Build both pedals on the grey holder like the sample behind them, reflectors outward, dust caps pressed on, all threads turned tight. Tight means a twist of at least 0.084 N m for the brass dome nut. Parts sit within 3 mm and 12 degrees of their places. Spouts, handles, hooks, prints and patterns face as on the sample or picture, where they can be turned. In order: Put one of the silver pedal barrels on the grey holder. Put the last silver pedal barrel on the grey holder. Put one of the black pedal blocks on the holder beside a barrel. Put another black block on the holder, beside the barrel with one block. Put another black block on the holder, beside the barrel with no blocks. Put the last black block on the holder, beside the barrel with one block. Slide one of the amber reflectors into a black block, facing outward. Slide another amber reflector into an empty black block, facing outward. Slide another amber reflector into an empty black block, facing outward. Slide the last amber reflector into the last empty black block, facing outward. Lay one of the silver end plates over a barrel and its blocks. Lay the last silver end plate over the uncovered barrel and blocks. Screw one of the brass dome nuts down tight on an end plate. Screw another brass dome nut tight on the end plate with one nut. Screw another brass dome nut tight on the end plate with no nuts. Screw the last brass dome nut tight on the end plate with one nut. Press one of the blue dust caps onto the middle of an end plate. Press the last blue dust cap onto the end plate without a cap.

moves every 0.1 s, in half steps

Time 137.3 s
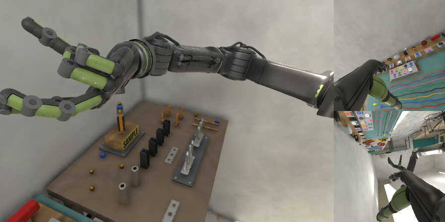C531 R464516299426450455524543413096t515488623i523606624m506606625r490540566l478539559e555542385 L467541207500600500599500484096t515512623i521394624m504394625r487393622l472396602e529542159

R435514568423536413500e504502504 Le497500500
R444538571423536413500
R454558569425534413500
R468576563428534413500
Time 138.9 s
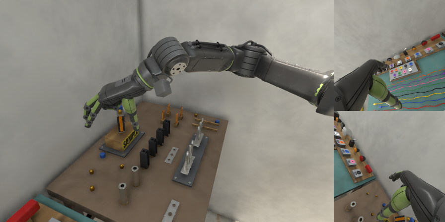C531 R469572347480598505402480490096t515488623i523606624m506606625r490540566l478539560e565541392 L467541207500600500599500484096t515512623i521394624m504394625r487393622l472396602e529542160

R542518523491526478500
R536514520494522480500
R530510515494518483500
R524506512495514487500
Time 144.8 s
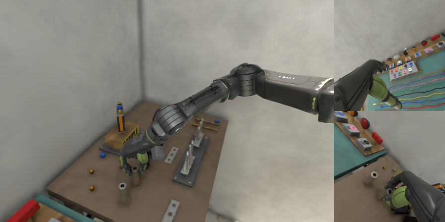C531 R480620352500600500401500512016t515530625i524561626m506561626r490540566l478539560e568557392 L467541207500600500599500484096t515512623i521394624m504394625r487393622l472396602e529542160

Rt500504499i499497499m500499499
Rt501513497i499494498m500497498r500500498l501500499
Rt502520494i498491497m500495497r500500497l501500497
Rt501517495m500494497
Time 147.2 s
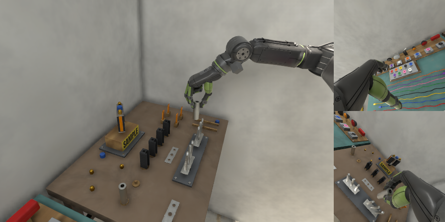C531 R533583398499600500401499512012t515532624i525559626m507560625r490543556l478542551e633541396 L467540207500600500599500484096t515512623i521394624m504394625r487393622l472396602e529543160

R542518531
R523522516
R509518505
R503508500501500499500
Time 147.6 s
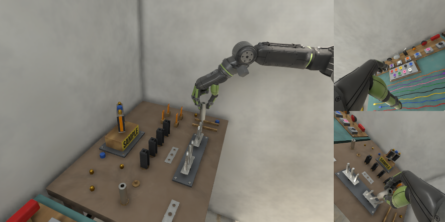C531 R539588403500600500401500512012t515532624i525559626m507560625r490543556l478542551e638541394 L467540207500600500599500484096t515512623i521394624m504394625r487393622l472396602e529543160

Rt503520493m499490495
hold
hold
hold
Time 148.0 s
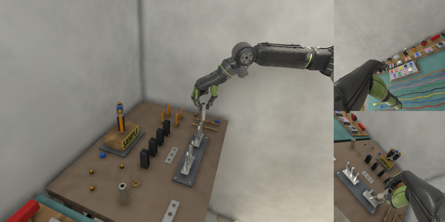C531 R538588403500600500401500512012t516532624i525559626m506559625r490543556l478542551e638541394 L467541207500600500599500484096t515512623i521394624m504394625r487393622l472396602e529543160

hold
hold
R500496497
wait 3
R503500497499500501500
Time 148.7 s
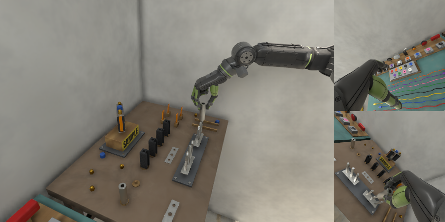C531 R538588403500600500401500512012t516532624i525559626m506559625r490543556l478542551e638541394 L467541207500600500599500484096t515512623i521394624m504394625r487393622l472396602e529543160

R503504497497500506500
R503506497496500507500
R503508497
R503508497
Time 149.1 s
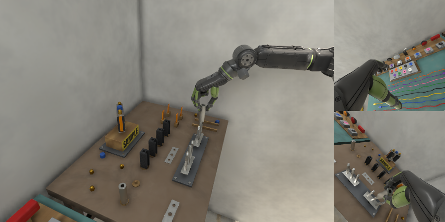C531 R538590402497600498401497512012t516532624i525559626m506559625r490543556l478542551e639541393 L467541207500600500599500484096t515512623i521394624m504394625r487393622l472396602e529543160

R503510497
R501510499
R501508499
R501508499
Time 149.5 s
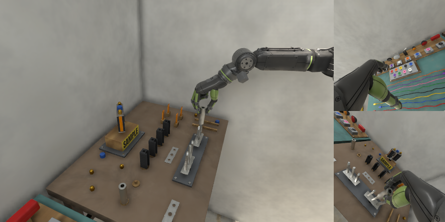C531 R538592402497600498401497512012t516532624i525559626m506559625r490543556l478542551e639541393 L467541207500600500599500484096t515512623i521394624m504394625r487393622l472396602e529543160

hold
hold
hold
R501512499
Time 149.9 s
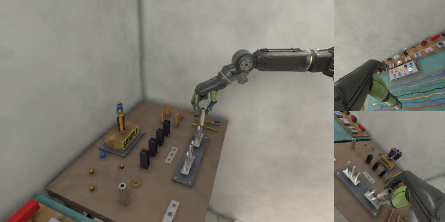C531 R538593402497600498401497512012t516532624i525559626m506559625r490543556l478542551e639541393 L467541207500600500599500484096t515512623i521394624m504394625r487393622l472396602e529543160

R501530499i496488495
R501544499e497506503
R500552497
R500554497501500501500
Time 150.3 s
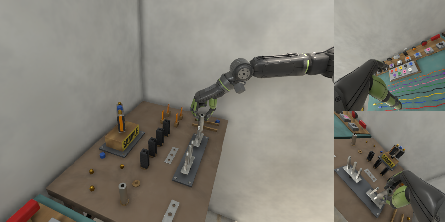C531 R538602402497600498401497512012t516532624i524559626m506559625r490543556l478542551e638541394 L467540207500600500599500484096t515512623i521394624m504394625r487393622l472396602e529542160

R503552497
R501540499
R501526499
R501510499
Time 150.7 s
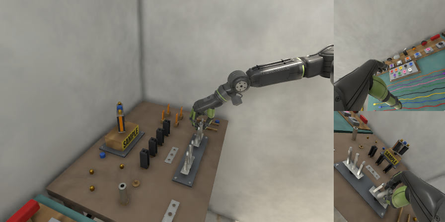C531 R538611402497600498401497512012t516532624i524559626m506559625r490543556l478542551e636541395 L467541208500600500599500484096t515512623i521394624m504394625r487393622l472396602e529543160

R503502497
hold
hold
Rt501515495i499491497m500493497
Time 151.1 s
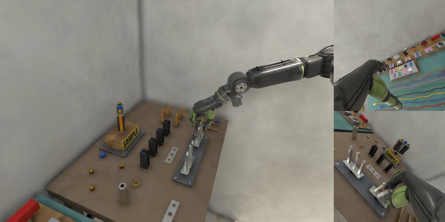C531 R538613402496600499401497512012t516532624i524559626m506559625r490543556l478542551e636541395 L467541207500600500599500484096t515512623i521394624m504394625r487393622l472396602e529542160

Rt500505499i500497499m500498499
Rt500499500i500501500m500501500
Rt500497500i499503500m500503500
Rt500495500i500505500m500505500
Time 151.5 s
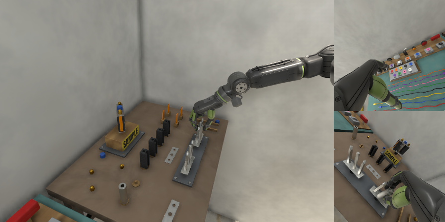C531 R538612402496600498401497512016t515530625i524561626m506561625r490543556l478542551e636541395 L467541207500600500599500484096t515512623i521394624m504394625r487393622l472396602e529542160

Rt500489499i499513499m500512499r500499502l500499501
Rt500492500i500511500m500510500r500498506l501498505
Rt500496500i500506500m500506500r500499504l500499504
Rr500499503l500499503
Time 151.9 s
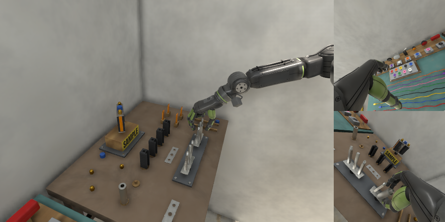C531 R538612402496600498401497512036t515521624i524573626m506572625r490541561l479540555e636541395 L467541207500600500599500484096t515512623i521394624m504394625r487393622l472396602e529542160

Rr500500502l500500502
hold
Rr500500502l500500502
Rr500500502
Rr500500502l500500502
R501494499r500500502
R501480499l501500501
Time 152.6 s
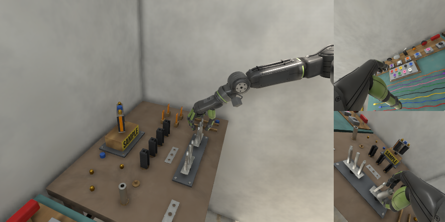C531 R538612402496600498401497512036t515521624i524572626m506572625r490541564l478540559e636541395 L467541207500600500599500484096t515512623i521394624m504394625r487393622l472396602e529542160

R500462497r500499501
R494446492501498499500l501499501
R485436483501496499500
R465440464500494500500
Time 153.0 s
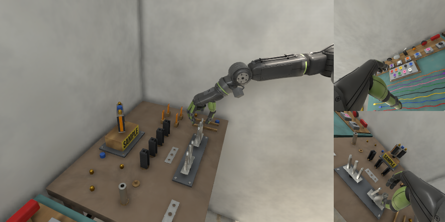C531 R537604401497600499401497511036t515521624i524572626m506572625r490540566l479539560e637540394 L467540207500600500599500484096t515512623i521394624m504394625r487393622l472396602e529542160

R448452445500492500500
R435468432501492499500
R429480430501494499500
R429488427500492500500
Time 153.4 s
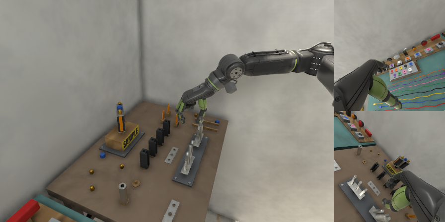C531 R524595388498600499400498506036t515521624i524572626m506572625r490540566l479539560e624541399 L467541207500600500599500484096t515512623i521394624m504394625r487393622l472396602e529542160

R430494428500492500500
R430498428500492500500
R430502428500492500500
R430506428500492500500
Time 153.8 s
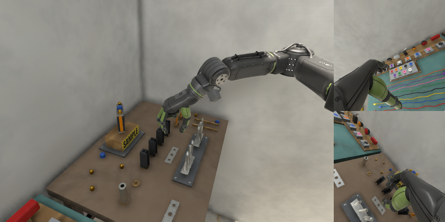C531 R508594372498600499400498499036t515521624i524572626m506572625r490540566l479539560e605544402 L467541207500600500599500484096t515512623i521394624m504394625r487393622l472396602e529542160

R432508430501492499500e401504497
R432510430501492499500e402500490
R432512430501492501500
R433518428501492501500
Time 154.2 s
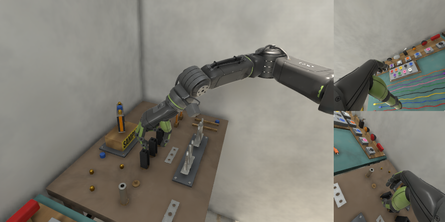C531 R493597357499600500400499493036t515521624i524572626m506572625r490540566l479539560e584545399 L467541207500600500599500484096t515512623i521394624m504394625r487393622l472396602e529543160

R434520430500494500500
R435524432500494500500
R437528435500492500500
R448532445
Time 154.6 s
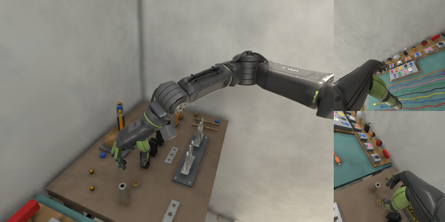C531 R481602344500600500401500489036t515521624i524572626m506572625r490540566l479539560e565548392 L467541207500600500599500484096t515512623i521394624m504394625r487393622l472396602e529542160

R461534460501496501500e448512467
R480536478
R493530490
R501518499499500501500
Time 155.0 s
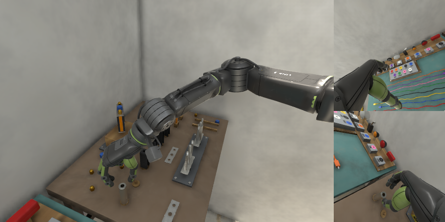C531 R473611336500600501401500486036t515521624i524572626m506572625r490540566l479539560e557551387 L467541207500600500599500484096t515512623i521394624m504394625r487393622l472396602e529542160

hold
hold
hold
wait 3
R503500503
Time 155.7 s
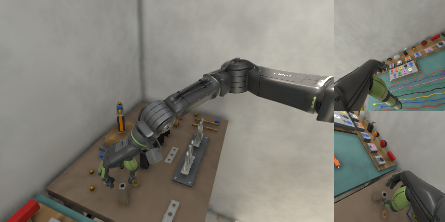C531 R473611336500600500401500486036t515521624i524572626m506572625r490540566l479539560e558552387 L467541207500600500599500484096t515512623i521394624m504394625r487393622l472396602e529542160

hold
hold
hold
R504508501
R504520501
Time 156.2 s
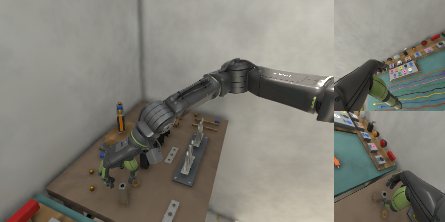C531 R473612336500600500401500486036t515521624i524572626m506572625r490540566l479539560e558552387 L467541207500600500599500484096t515512623i521394624m504394625r487393622l472396602e529542160

R504528501
R503530500
R501526501
R501518501
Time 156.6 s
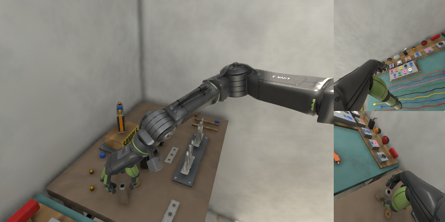C531 R473618336500600500401500486036t515521624i524572626m506572625r490540566l479539560e558555386 L467541207500600500599500484096t515512623i521394624m504394625r487393622l472396602e529542160

R503508500
hold
hold
hold
Rt500505500i500494500m500496500
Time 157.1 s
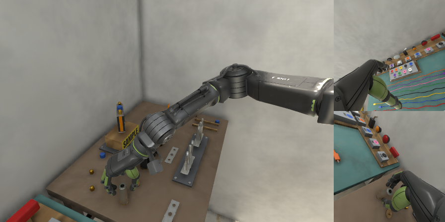C531 R473620336500600500401500486035t515522624i524572626m506572625r490540566l479539560e558556386 L467541207500600500599500484096t515512623i521394624m504394625r487393622l472396602e529542160

hold
Rt500505500i500494500m500496500
Rt500505500i500494500m500496500
Rt500504500i500494500m500496500
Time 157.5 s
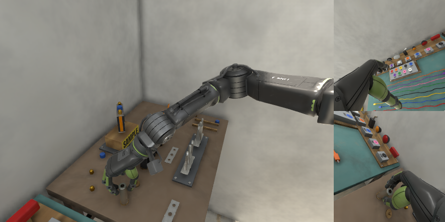C531 R473620336500600500401500486023t515527625i524565626m506567625r490540566l479539560e558556386 L467541207500600500599500484096t515512623i521394624m504394625r487393622l472396602e529542160

Rt500504500i500494500m500496500
Rt500504500i500494500m500496500
Rt500502500i499498499m500496500
Rt500500499m500496500
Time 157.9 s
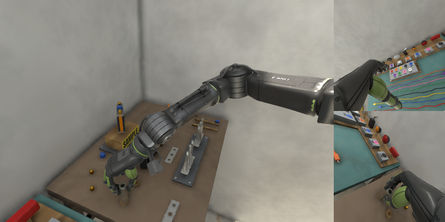C531 R473620336500600500401500486016t515530625i524560626m506562625r490540566l479539560e558556386 L467541207500600500599500484096t515512623i521394624m504394625r487393622l472396602e529542160

Rm500495500
Rt500507498i500496499m500499499l500500499
Rt501515496i499493498m500497498r500501498l500500498
Rt501518496i499492498m500496498r500500497l501500497
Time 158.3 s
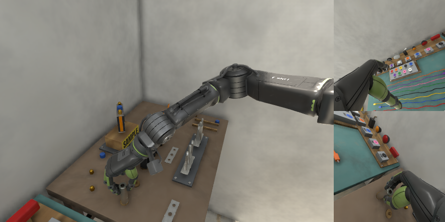C531 R473620336500600500401500486013t515532624i524559625m506561625r490540565l479539559e558556386 L467541207500600500599500484096t515512623i521394624m504394625r487393622l472396602e529542160

Rt502515496m500495498r500500497
R503492500i498491497m500494497r500500497l501500497
R501480501t502514496m500493497r500500497
R501462501r500500497l500500498
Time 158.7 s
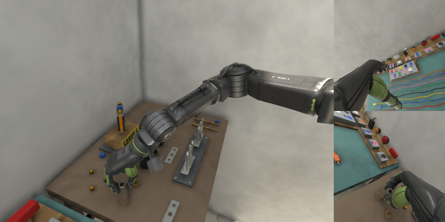C531 R473617336500600500401500486013t514532624i524559626m506561625r490540561l480539555e558555386 L467541207500600500599500484096t515512623i521394624m504394625r487393622l472396602e529542160

R506446503r500500497l500500498
R514432508t502515495i498490497l500500498
R526418513t503517494m500492496r500501497l500501498e525460521
R542418523t503519493i498489496
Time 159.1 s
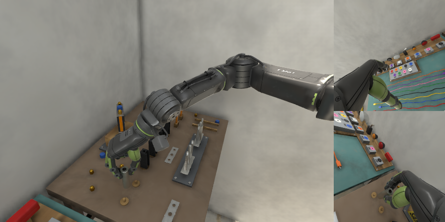C531 R477602338499600500401499486012t515532624i524559626m506561625r491541558l479539553e561549389 L467541207500600500599500484096t515512623i521394624m504394625r487393622l472396602e529542160

R555424532l500501499
R563434538i498488496r499501499l500501499
R570442542
R578452546
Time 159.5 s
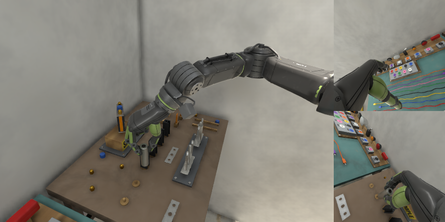C531 R491589347499600500401499486012t515533624i525559626m507561625r490542557l478541552e575544397 L467541207500600500599500484096t515512623i521394624m504394625r487393622l472396602e529542160

R582462547t503519494m499491496r500502499l500501499
R583470549
R583476549
R583484549
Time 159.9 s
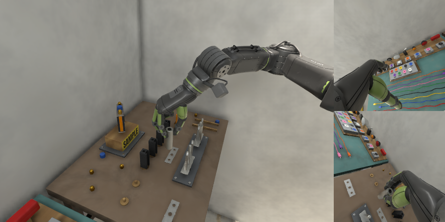C531 R508584358499600500401499486012t515533624i525559626m506561625r490543556l478542551e595542401 L467541207500600500599500484096t515512623i521394624m504394625r487393622l472396602e529542160

R583492549
R575502543
R560514535
R543520524
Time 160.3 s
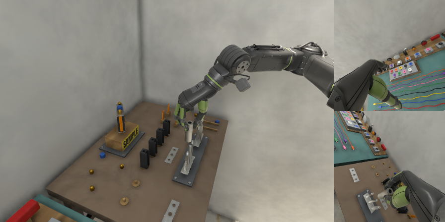C531 R523585367499600500401499486012t515533624i525559626m506561625r490543556l478542551e616542401 L467540207500600500599500484096t515512623i521394624m504394625r487393622l472396602e529542160

R522522512
R509518503
R503508500
hold
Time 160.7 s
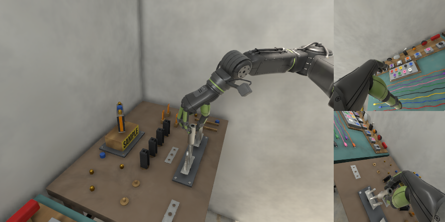C531 R524589368500600500401500486012t515533624i525559626m506561625r490543556l478542551e620542400 L467541207500600500599500484096t515512623i521394624m504394625r487393622l472396602e529542160

hold
hold
hold
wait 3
R500498497t504519493i497488495
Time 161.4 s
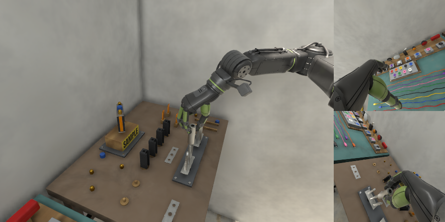C531 R524589368500600500401500486012t515533624i525559626m506561625r490543556l478542551e620542400 L467541207500600500599500484096t515512623i521394624m504394625r487393622l472396602e529542160

hold
hold
hold
R503498500497500500500
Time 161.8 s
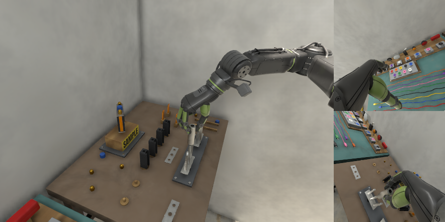C531 R524589368500600500401500486012t515533624i525559626m506560624r490543556l478542551e619542400 L467541207500600500599500484096t515512623i521394624m504394625r487393622l472396602e529542160

R503500500490500502500
R503504500489500503500
R503508500
R503510500
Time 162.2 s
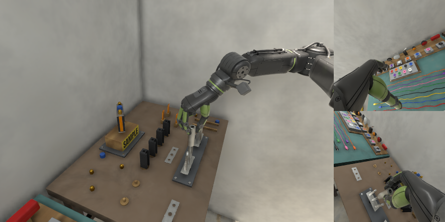C531 R524590368499600494401498486012t515533624i525559626m506560624r490543556l478542551e621542400 L467541207500600500599500484096t515512623i521394624m504394625r487393622l472396602e529542160

R501508499
R501508499
R501508499
R503510500
